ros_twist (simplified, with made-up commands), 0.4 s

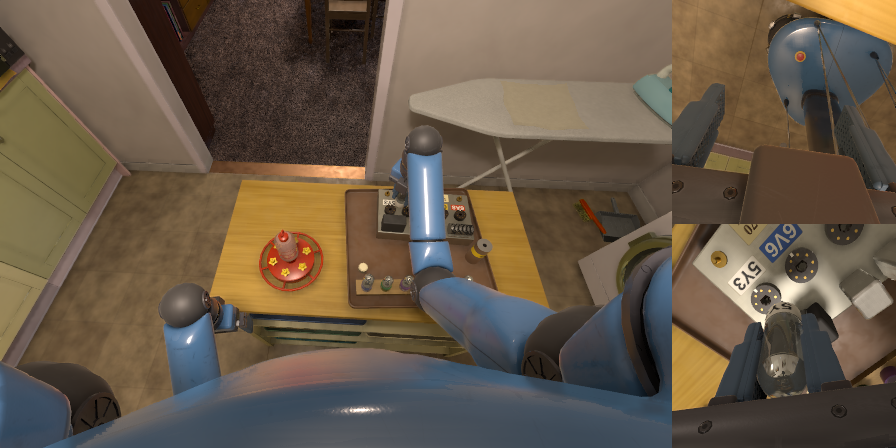R 560 -246 159, 6 0 -100, -69 -72 -4, 30. L 248 241 117, 0 0 -100, 0 -100 0, 94. Base. Camera 96 -6 836, 50 -5 -86, -10 -100 0

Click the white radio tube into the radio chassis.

right_twist: {linear: {x: 0.046, y: 0.036, z: -0.062}, angular: {x: -0.01, y: 0.11, z: 0.50}}
right_gripper: {position: 0.001}
left_twist: {linear: {x: 0.000, y: 0.000, z: 0.000}, angular: {x: 0.00, y: 0.00, z: 0.00}}
left_gripper: {position: 0.094}
cmd_vel: {linear: {x: 0.001, y: 0.000}, angular: {z: 0.000}}
